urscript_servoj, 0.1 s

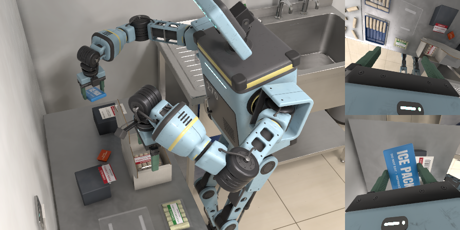R joints 91 56 -79 90 -102 95 -69, 502 -391 188, 0 -11 -99, -98 -20 2, 75. L joints 111 40 -70 93 99 -115 56, 466 233 403, 0 0 -100, 0 -100 0, 110. Torso joints 500. Base. Camera 731 1056 1329, -29 -69 -67, -92 39 0
servoj([1.5873, 0.9772, -1.3761, 1.5702, -1.7725, 1.6628, -1.2020]) # right
rq_move(82) # right
servoj([1.9410, 0.7034, -1.2244, 1.6236, 1.7337, -2.0091, 0.9782]) # left
rq_move(0) # left
set_torso([0.500])
set_base([0.000, 0.000, 0.0000])

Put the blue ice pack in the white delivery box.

servoj([1.5740, 1.0932, -1.3438, 1.8427, -1.7182, 1.6729, -1.1737]) # right
rq_move(91) # right
servoj([1.9413, 0.7038, -1.2244, 1.6245, 1.7333, -2.0093, 0.9784]) # left
